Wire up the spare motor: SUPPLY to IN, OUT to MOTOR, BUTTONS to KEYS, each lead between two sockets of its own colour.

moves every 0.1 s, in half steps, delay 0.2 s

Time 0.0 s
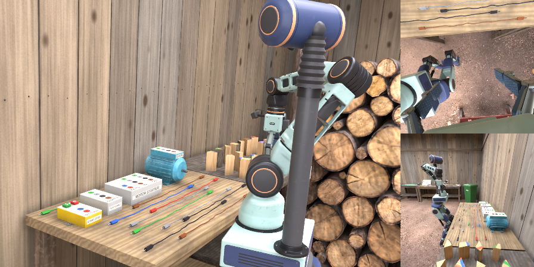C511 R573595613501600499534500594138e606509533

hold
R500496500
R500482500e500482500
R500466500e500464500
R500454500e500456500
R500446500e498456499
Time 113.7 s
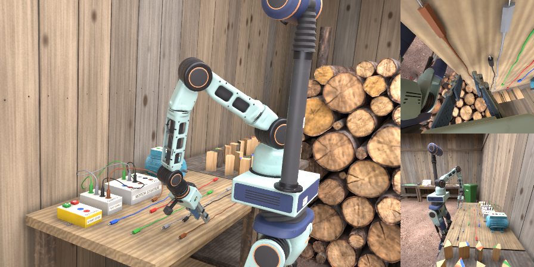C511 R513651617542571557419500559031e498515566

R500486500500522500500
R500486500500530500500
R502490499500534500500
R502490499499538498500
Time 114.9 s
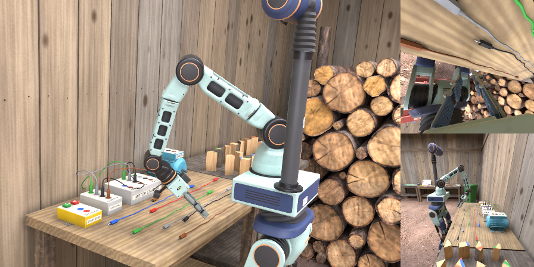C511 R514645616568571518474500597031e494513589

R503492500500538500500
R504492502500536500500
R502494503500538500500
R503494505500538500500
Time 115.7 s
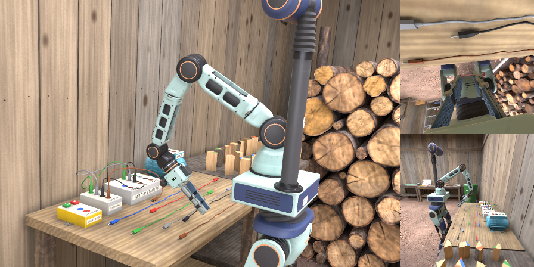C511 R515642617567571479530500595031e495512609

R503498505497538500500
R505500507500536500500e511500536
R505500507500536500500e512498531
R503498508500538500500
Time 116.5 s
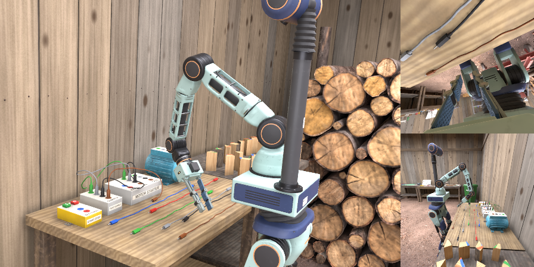C511 R516642619545571446577500564031e501511626

R502502506500536500500
R502502506500538500500
R503502508500538500500
R503502508500536500500
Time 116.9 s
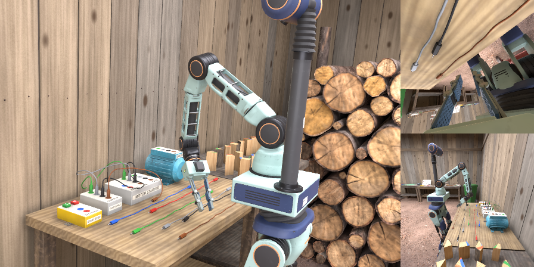C511 R517642620528571435592500540031e505511634

R503502508500536500500
R503504508500538500500
R503504508500538500500
R502504506500538500500
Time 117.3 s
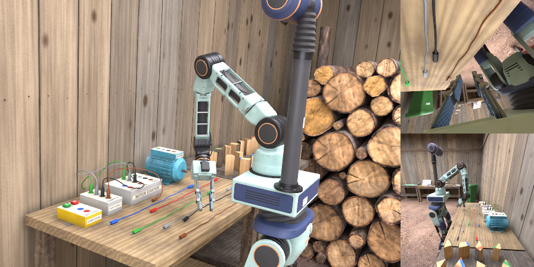C511 R518642622509571430599500513031e511510641

R502506506498536501500
R503506505498536501500
R502506506500536500500e525500524
R502506506502538499500
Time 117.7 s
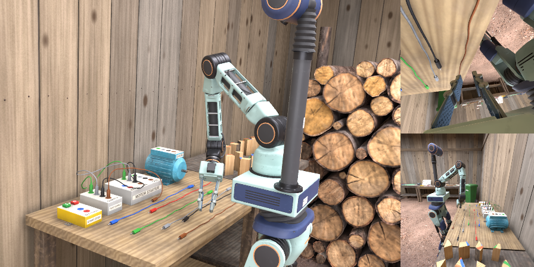C511 R518644623489570430599500484031e518510649

R502508506500536500500
R501508504500534500500
R501510504500530500500
R501514504500524500500
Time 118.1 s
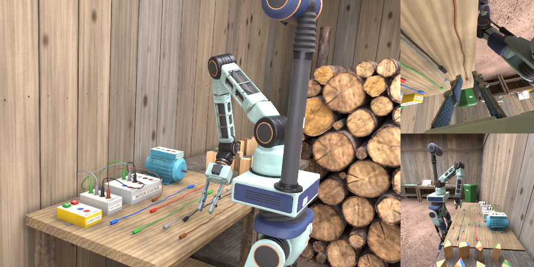C511 R518645624472571435592500461031e524510655

R502518503500518500500
R500522500
R499522498
R500514500500500500500
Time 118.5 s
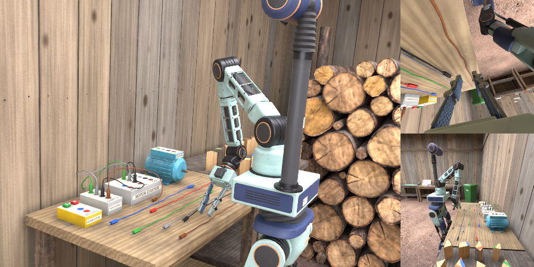C511 R519649624460570441582500443031e528513660

hold
R500500500
hold
hold
hold
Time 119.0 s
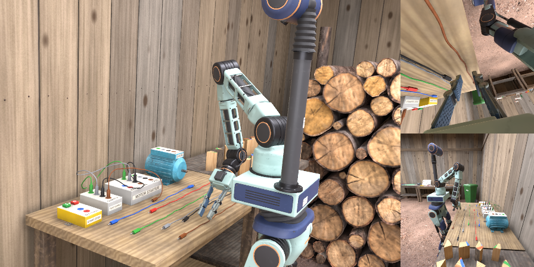C511 R519651624460570441582500443031e528516662

R500488500500490500500
R500478500500478500500
R500478500500470500500
R500482497500466500500
R499486496500462500500
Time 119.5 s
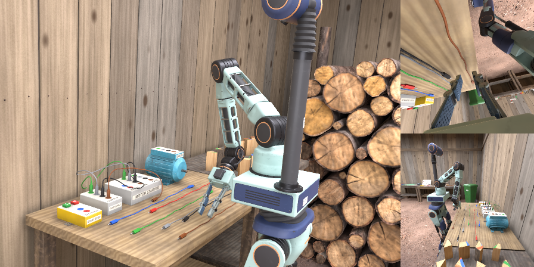C511 R519649625464570439587500450031e527513659

R500488493500462500500
R500488493500462500500
R498488494500462500500
R497490492500462500500
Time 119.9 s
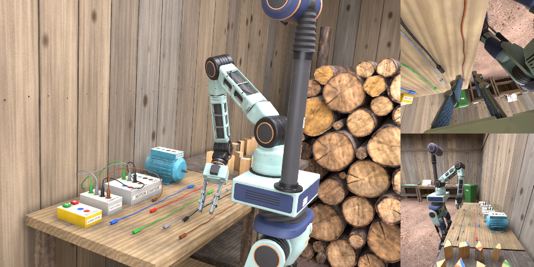C511 R519645624482570431597500476031e521511652

R497492492500464500500e466498463
R496492491500462500500
R496492488500462500500
R496494488500462500500
